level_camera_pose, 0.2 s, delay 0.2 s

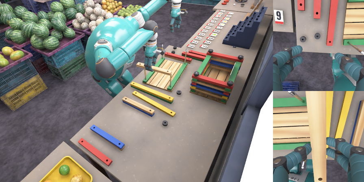R 29 596 809, -1 100 -1, -51 -1 -86, 22, tips 0 -20 145, 12 20 146, -12 20 146. L 228 565 1224, 0 100 0, -58 0 -81, 61, tips 0 40 145, 12 -39 147, -12 -39 147. Base. Camera 1585, -7 69 72, 99 10 0
R507649452499600499449499414022t500500500i500500500m500500500 L557641556500600500442500419061t500500500i500500500m500500500 B500500500

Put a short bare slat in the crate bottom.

R509649455499600500449499414007t500519492i500484494m500484494 L557641556500600500442500419062i500499500m500499500
